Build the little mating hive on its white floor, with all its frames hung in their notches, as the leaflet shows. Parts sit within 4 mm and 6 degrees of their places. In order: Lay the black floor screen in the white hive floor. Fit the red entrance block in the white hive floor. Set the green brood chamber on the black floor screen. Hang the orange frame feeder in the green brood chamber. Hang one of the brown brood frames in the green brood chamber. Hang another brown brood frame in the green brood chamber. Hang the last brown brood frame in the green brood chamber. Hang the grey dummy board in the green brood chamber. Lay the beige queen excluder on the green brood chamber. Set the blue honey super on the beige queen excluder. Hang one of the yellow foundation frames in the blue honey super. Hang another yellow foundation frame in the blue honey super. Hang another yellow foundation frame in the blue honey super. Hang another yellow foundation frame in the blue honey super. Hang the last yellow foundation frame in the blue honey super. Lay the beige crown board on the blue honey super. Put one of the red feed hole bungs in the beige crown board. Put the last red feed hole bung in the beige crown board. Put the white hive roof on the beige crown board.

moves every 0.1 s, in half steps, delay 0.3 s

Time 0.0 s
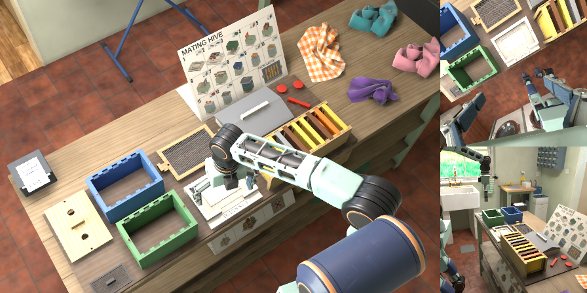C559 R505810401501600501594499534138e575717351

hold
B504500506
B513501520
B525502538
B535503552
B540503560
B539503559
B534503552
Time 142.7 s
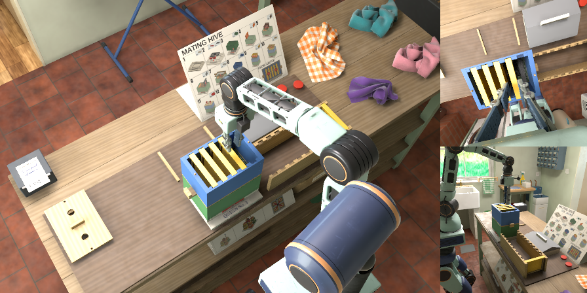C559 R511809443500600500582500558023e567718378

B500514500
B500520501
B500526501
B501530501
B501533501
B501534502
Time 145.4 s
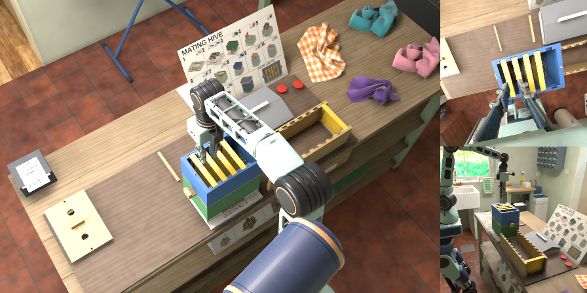C559 R498805433500600499581500558023e543717360

R588518559
R588520559
R588520559
R588520557
R588522557
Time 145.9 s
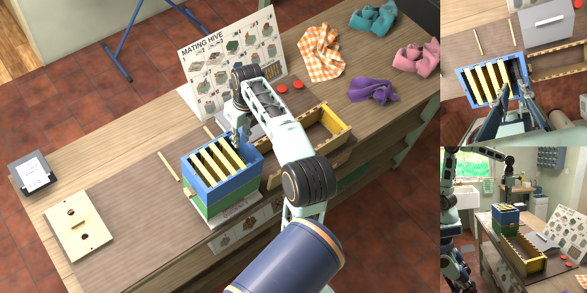C559 R520808447500600499581501558023e546718365

R590522557
R588522557
R588524557e534524551
R588526557502502500500
R588528557
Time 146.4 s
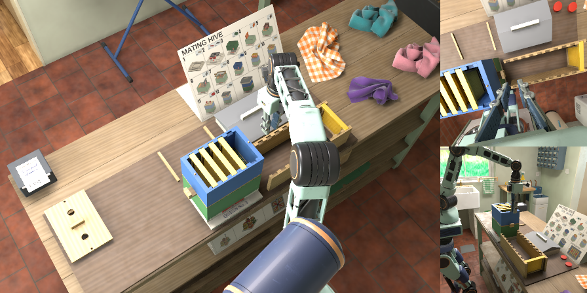C559 R546815464500600499581501558023e552724381

R584528556
R584530556
R586532555
R586534555
R584536556
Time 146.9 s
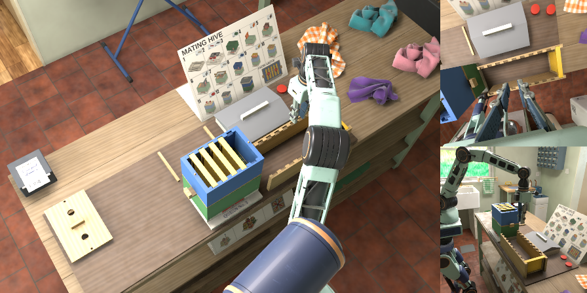C559 R570822479499600499582501558023e562734396

R582540556
R579546554
R575556551
R564562545
R545562531
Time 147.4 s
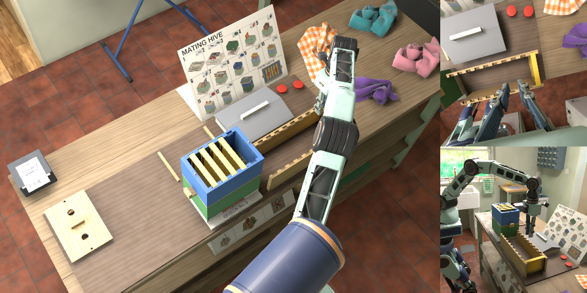C559 R593832494499600499582501557023e573752412

R527556520
R511538508
R503522504
hold
R498502500
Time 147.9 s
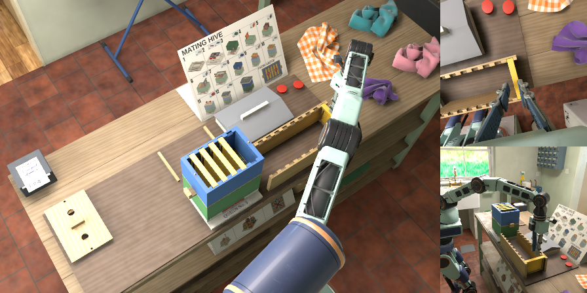C559 R606848502499600499582501557023e578768420

hold
hold
hold
hold
hold
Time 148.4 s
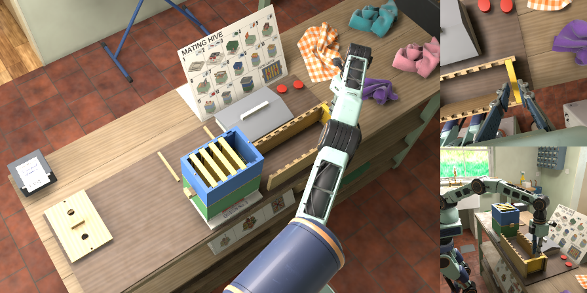C559 R606850502500600499582501557023e578768420

R500500502
hold
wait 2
R502512498
R502524498
R504528497
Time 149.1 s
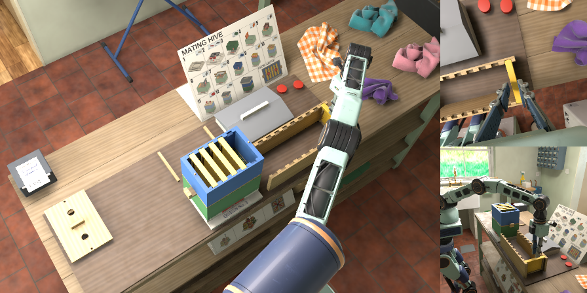C559 R606850503500600499582501557023e578768420

R502526500
R502520500
R500512500
hold
hold
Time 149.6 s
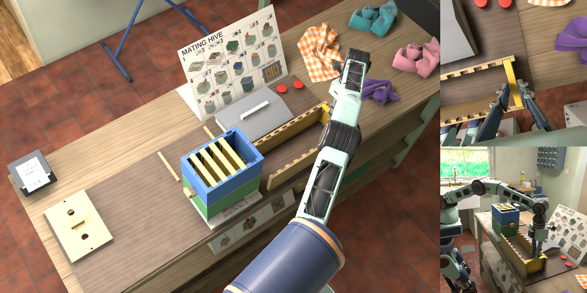C559 R607856502500600499582501557023e579769421

R500500500500500500477
hold
hold
hold
hold
hold
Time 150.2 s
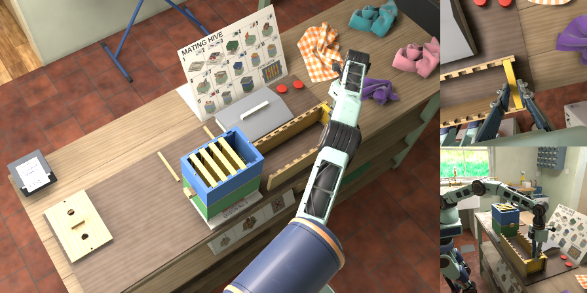C559 R607857502500600499582501557018e579770421

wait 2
R500486500
R500470500
R498444500
R498426500
R498412500
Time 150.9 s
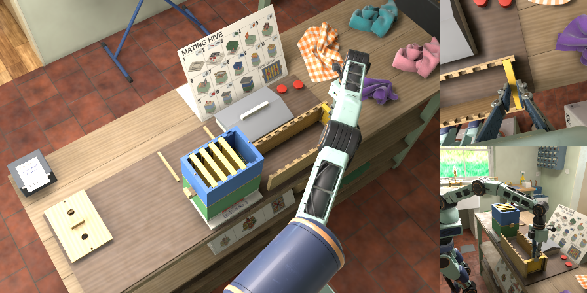C559 R607855502500600499582501557017e579769420

R498410498
R493408495
R482408489
R461414474
R441424459
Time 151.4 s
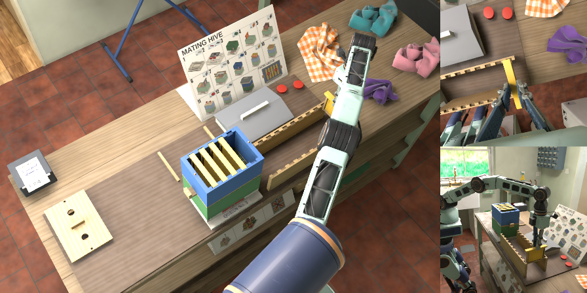C559 R606833502500600500582500557017e577765419

R425434449
R417444446
R415454447
R412460445
R410464443
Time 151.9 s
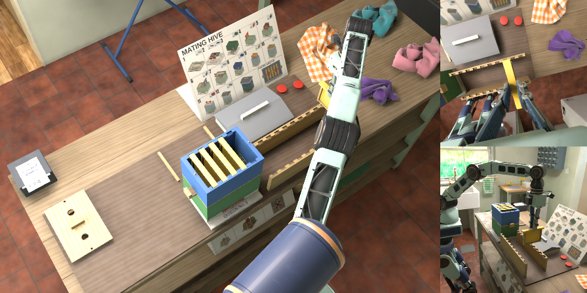C559 R592813493500600500582500557017e568743406

R408466442
R408470442
R408472443e473466443
R408474443
R410474441
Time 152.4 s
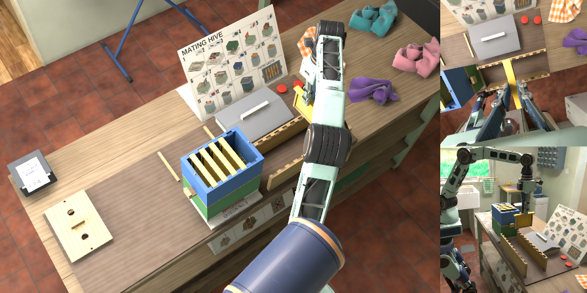C559 R570803480500600500582500557017e559730392

R408476442
R406476442
R406480442
R410484443
R417492448
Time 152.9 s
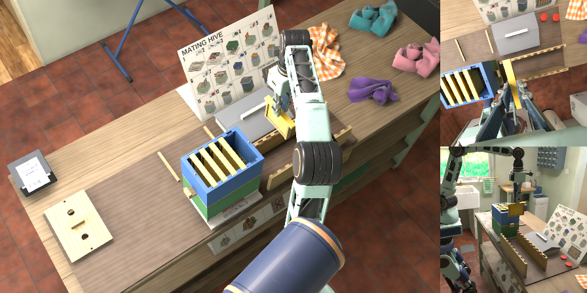C559 R542795463501600500582500557017e549721373

R428502455
R455520471
R478538487
R493562497
R498580500
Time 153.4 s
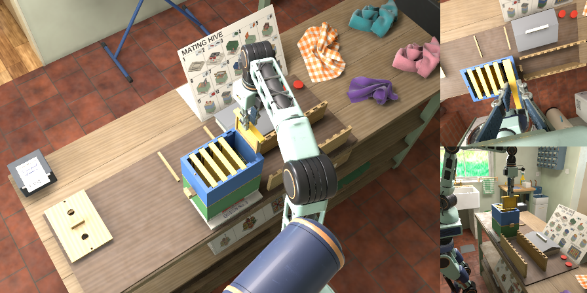C559 R522793450501600500582499557017e546718365

R500582500
R500570500
R500546500
R500524500
R502510500
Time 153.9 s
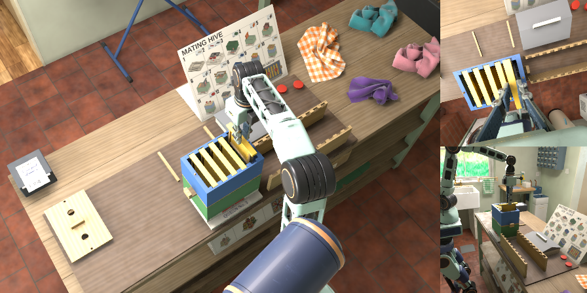C559 R518812448500600499582501558017e545719367

hold
hold
hold
hold
R500502500
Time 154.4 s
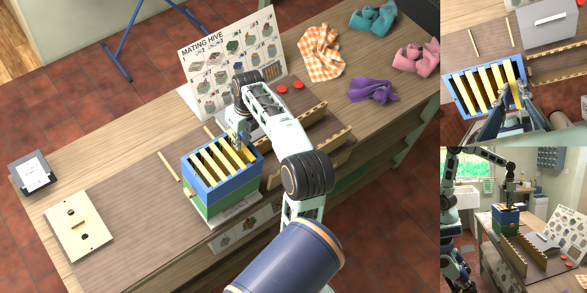C559 R519817448500600499582500558017e545719368

R502504500
R502506500
R502508500
R500510500
R500512500
R500510500
R500508500
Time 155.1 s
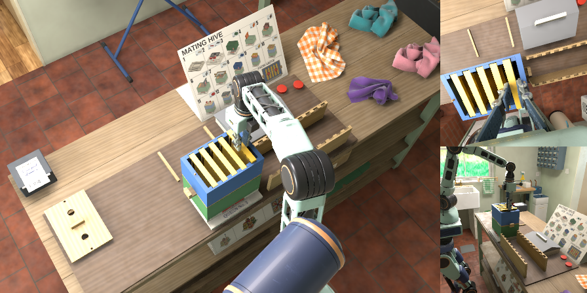C559 R519818448500600499582500558017e545719369

hold
R500502500
hold
hold
R500500498498500500510
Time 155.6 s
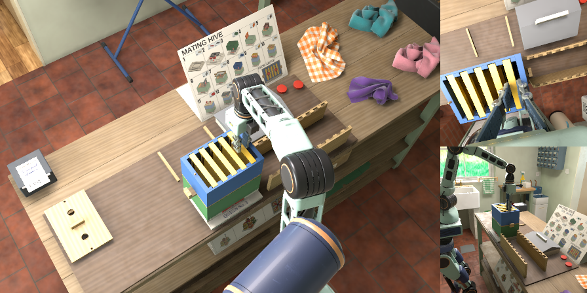C559 R519820448500600499582500558017e545720369

R498498498498500500505
R498498498500500500500
hold
hold
hold
R500488500
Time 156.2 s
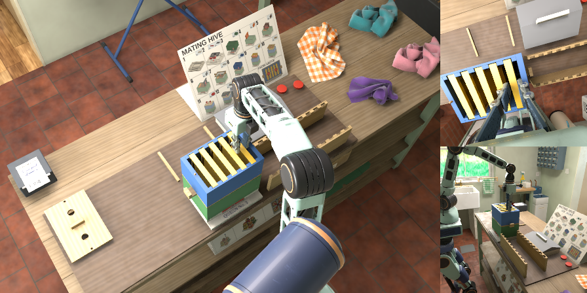C559 R518820447500600499582501558022e545720369

R498470500500498500500
R490450498500488500500
R476440492500476500512
R453448483500468500500
R432466476500464500500
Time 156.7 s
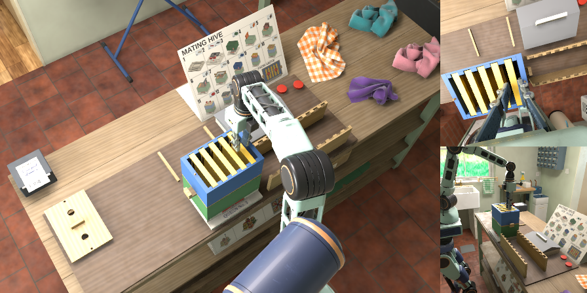C559 R518814447500600499579501561022e545719367

R414488471500460500500
R404504468500460500500
R400518467500464500500
R397526465500464500500
R400534467500466500500e479512534
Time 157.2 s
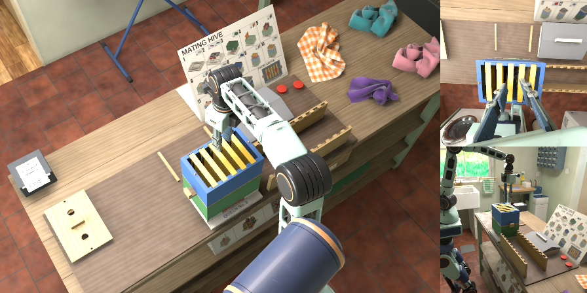C559 R501806442500600499558500582034e543719366

R400536467500468502500
R400540467500468502500
R400542467500468502500
R400544467500470502500
R402544469500472502500
